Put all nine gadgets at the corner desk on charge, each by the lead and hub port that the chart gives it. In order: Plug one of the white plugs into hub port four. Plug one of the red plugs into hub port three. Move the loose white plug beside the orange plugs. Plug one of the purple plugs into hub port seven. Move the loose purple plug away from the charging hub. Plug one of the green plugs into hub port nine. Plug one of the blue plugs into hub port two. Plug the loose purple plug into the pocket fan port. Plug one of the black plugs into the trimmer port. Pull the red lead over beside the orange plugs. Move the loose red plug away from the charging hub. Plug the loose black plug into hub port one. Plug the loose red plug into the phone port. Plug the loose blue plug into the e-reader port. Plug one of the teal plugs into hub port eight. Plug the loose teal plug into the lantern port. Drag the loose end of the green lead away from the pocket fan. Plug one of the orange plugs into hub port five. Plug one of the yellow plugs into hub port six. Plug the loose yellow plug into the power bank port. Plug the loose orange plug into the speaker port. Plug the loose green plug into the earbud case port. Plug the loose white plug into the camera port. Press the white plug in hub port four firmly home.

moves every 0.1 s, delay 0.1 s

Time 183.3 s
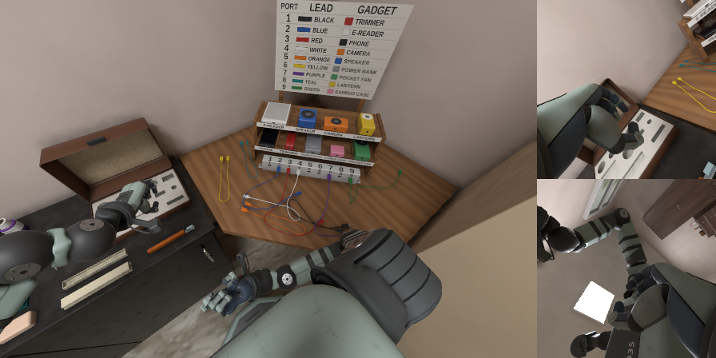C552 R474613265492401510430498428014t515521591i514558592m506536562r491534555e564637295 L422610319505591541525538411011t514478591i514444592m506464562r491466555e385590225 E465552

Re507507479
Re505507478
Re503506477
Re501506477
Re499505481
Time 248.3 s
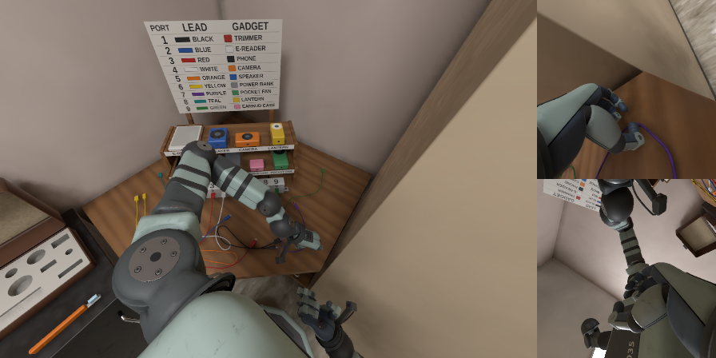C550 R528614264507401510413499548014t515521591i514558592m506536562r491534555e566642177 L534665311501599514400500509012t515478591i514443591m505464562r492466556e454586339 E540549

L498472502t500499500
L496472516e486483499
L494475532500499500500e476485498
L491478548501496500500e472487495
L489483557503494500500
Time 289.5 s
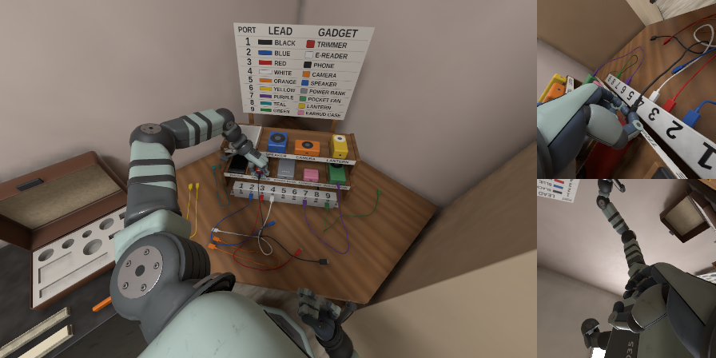C550 R528615264507401510413499548014t515521591i514558592m506536562r491534555e566643178 L492640373507600495407509535000t522468590i516453591m505462553r491464547e433570335 E540549

Lt500501500i500499500
L499499502500499500500
Lt499501499i500499499
Lt500503499i500497499
Lt498507500i500493499m500501503r500501502
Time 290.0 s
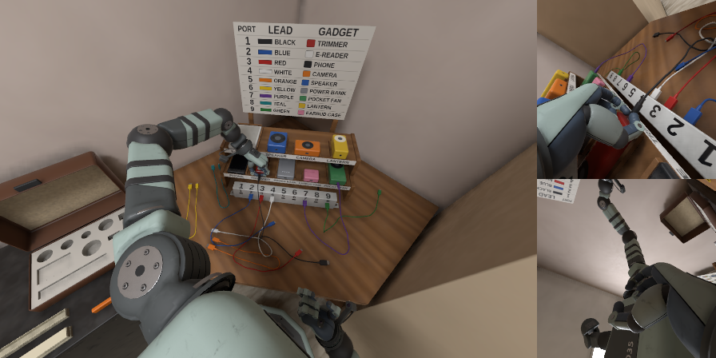C550 R528615264507401510413499548014t515521591i514558592m506536562r491534555e566642177 L491640373507600495406508533000t522469590i515451592m505462553r491464547e432570333 E540549

Lt495507501i499493500m500501506r500502505
Lt494505501i499496500m500502506r500502506
Lm500500505r500501505
Lt496501500m500500504r500500504
Lt495500500m500499503
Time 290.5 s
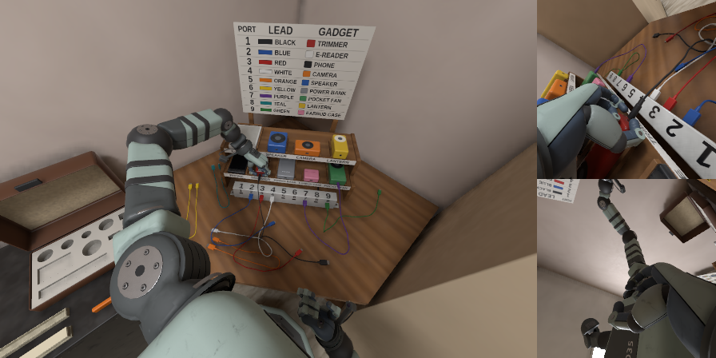C550 R528615264507401510413499548014t515521591i514558592m506536562r491534555e566642177 L491640373507600495406508533009t518476590i514445591m505464559r491466553e432570334 E540549

Lr500500502
L501500498501499500500t495501500
L500501491508497500500m500500501
L499502484516494500500t496501500
L497502480517493500500
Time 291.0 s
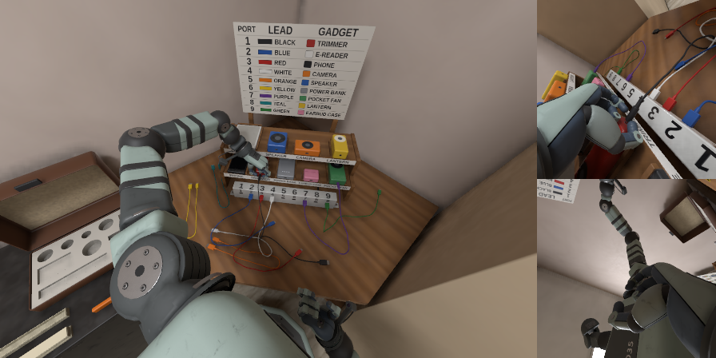C550 R528615264507401510413499548014t515521591i514558592m506536562r491534555e566642177 L491640371507600503405505530010t513476590i514445591m505464562r491466555e428571331 E540549

L498500483514494500500t501500500
L500499489509497500500t502500500
hold
hold
hold
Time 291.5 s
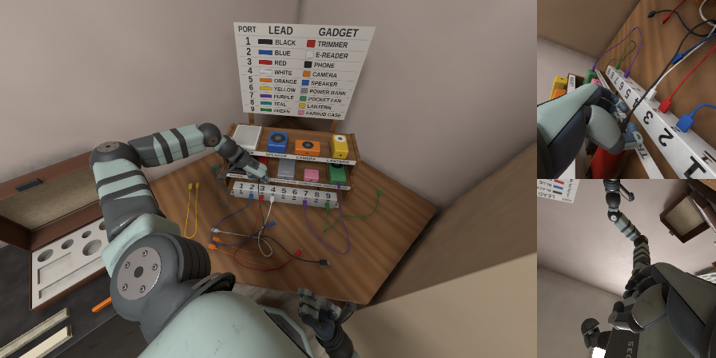C550 R528615264507401510412499548014t515521591i514558592m506536562r491534555e566642177 L490641367506598521403500524010t514477590i514445591m505464562r491466555e415574323 E540549

hold
hold
hold
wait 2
L499499499t501497500i501503500
Lt501498499i500502499
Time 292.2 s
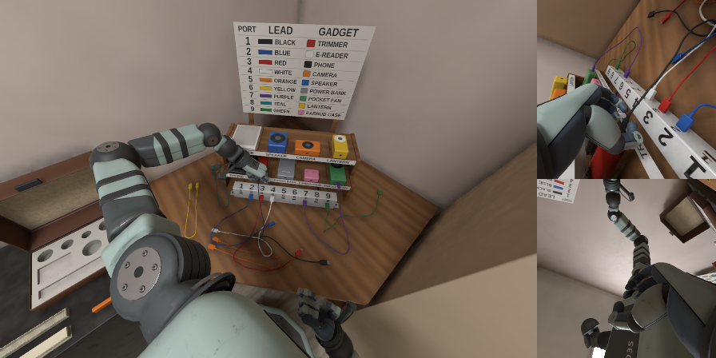C550 R528615264507401510413499548014t515521591i514558592m506536562r491534555e566642177 L490641366506598520403500524010t514477590i514445591m505464562r491466555e415574323 E540549

Lt501494498i501506498m500500498r500500498
Lt500499500i500502500m500500501r501500500
Lt500499500i500502500m500499500r501500500
Lt501494498i501506498m500500499r500500499
Lt500500501i500500501m500500501r499500501
Lt500498499i500503499m500500501r499500500
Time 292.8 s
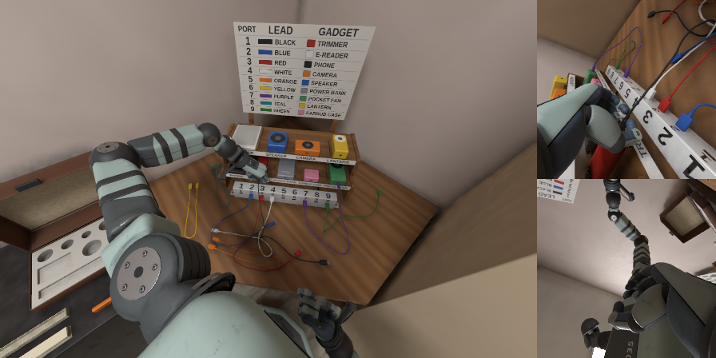C550 R528615264507401510413499548014t515521591i514558592m506536562r491534555e566642177 L490641366506598520403500524003t515472589i515449590m505463562r492466555e415574323 E540549

Lt500496498i501505498m500500498r500500498
Lt501490495i502511495m500500497
Lt500501502i500499502m500500501r500500501
Lt500500501i500500501m500500502
Lt501493498i501506498m500499500r500499500
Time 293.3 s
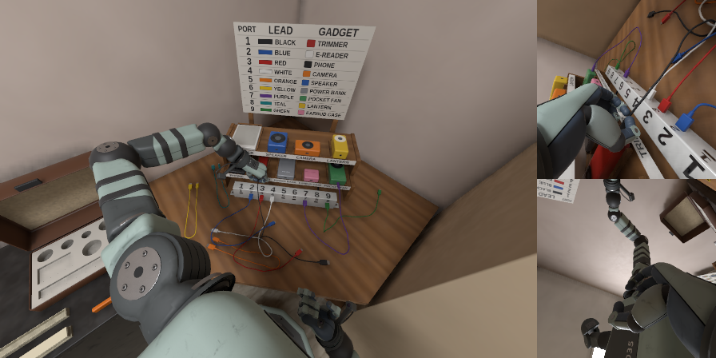C550 R528615264507401510413499548014t515521591i514558592m506536562r491534555e566642177 L490641366506598520403500524000t515469589i516454590m505464560r492466553e415574323 E540549

Lt501487493i502511493m500500497r500500497
L500499500t501491496i502508496r500500497
L500498501t501490495i502509495m500500497r500500498
L500497503m500500497r500500498
L501497505t500490495i498509495r500500498
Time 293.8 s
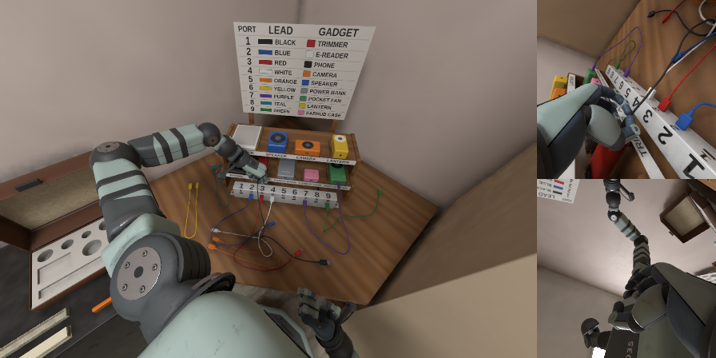C550 R528615264507401510413499548014t515521591i514558592m506536562r491534555e567642177 L490641367505598520403500524000t516468590i520455591m505464558r492466552e415574323 E540549

L501497506t500488493m500500497r500500498
L502498507t500486492i497510494r500500498
L502499509i502513491m500500498r500499498
L501499510501499500500m500499498r500499498
L500498512
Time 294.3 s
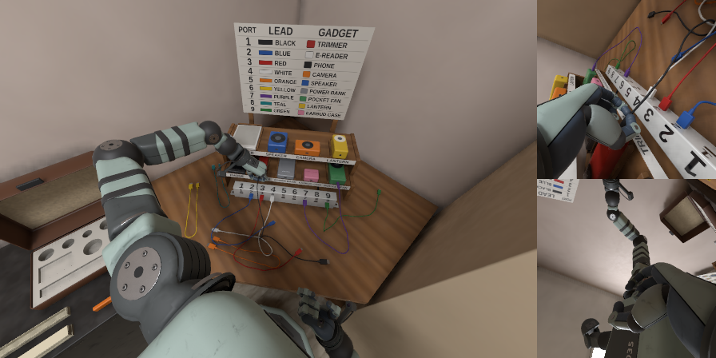C550 R528615265507401510413499548014t515521591i514558592m506536562r491534555e566643179 L490640369505598520403500525000t517467590i516454591m505463555r492466549e417574326 E540549

L501498513
L501499514i503513492r500499499
L501499515
L501499515
hold
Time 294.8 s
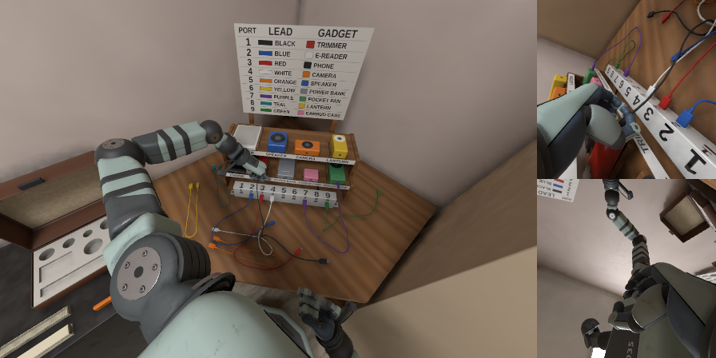C550 R528615265507401509413498548014t515521591i514558592m506536562r491534555e567643179 L490640370505598519403500525000t517466589i516454591m505462553r491464547e417573327 E540549

L502499514
hold
hold
hold
hold
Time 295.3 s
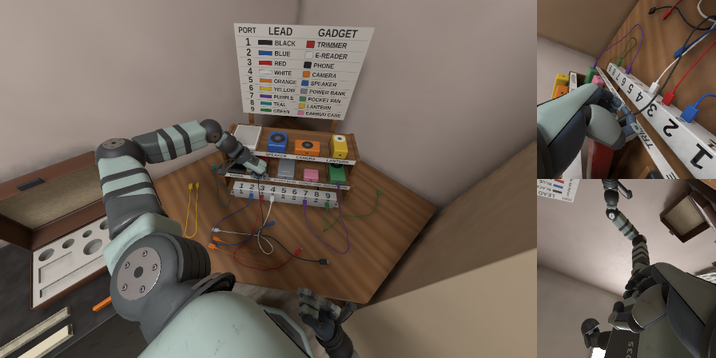C550 R528615265507401510413498548014t515521591i514558592m506536562r491534555e566643179 L490640371505598522403500525000t517467590i516454591m505462553r491464546e417573327 E540549

hold
L500501505
L500500503
L500499501
L500498500
L500497498
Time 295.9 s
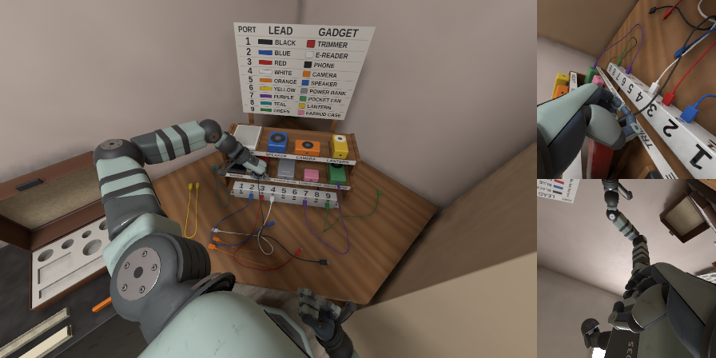C550 R528615264507401510413499548014t515521591i514558592m506536562r491534555e566643178 L490640370505598521403500525000t517467590i516454591m505462553r491464546e417573325 E540549

L500497497
L500497497
L500498497
L500498496
L500499496
